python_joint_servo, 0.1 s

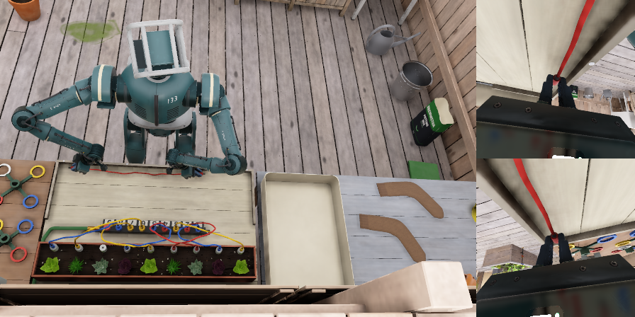R joints 72 65 -125 132 41 -96 -5, 233 -377 48, -2 -59 -81, 100 -4 0, 12. L joints 76 21 -126 123 69 -99 23, 237 199 46, -1 59 -80, -100 -3 -1, 12. Torso joints 457. Base. Camera 1037 91 1775, -45 15 -88, 3 99 16
right.servo_j([1.259, 1.137, -2.183, 2.295, 0.722, -1.677, -0.096])
right.gripper.move(0.012)
left.servo_j([1.327, 0.374, -2.200, 2.141, 1.196, -1.722, 0.410])
left.gripper.move(0.012)
torso.move(0.457)
base.move(0.000, 0.000, 0.000)

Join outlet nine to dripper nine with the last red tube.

right.servo_j([1.383, 1.297, -2.084, 2.401, 0.869, -1.666, -0.187])
right.gripper.move(0.000)
left.servo_j([1.421, 0.489, -2.093, 2.263, 1.269, -1.705, 0.432])
left.gripper.move(0.000)
